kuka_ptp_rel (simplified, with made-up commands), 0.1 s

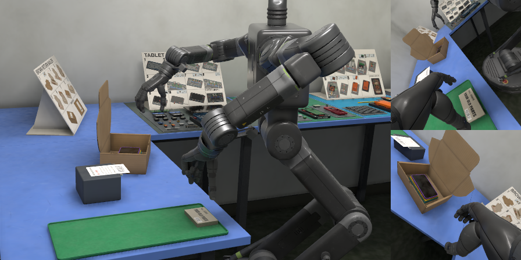R joints 58 67 -66 125 54 -60 36, 423 -221 143, 0 0 -100, 91 42 0, 62, tips 15 8 124, 21 85 125, 4 85 125, -12 86 122, -27 88 109. L joints 39 108 -75 111 143 -44 -98, 240 443 98, 0 0 -100, -40 92 0, 96, tips 15 11 123, 23 -105 124, 6 -105 125, -10 -40 66, -21 -39 59. Torso joints 284. Base. Camera 290 1723 623, -2 -96 -28, -100 1 4

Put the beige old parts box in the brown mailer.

R: GRIP(61.8)
L: PTP_REL {A1 -0.23, A2 -1.79, A3 -1.35, A4 -1.24, A5 -0.01, A6 1.23, A7 -1.14}
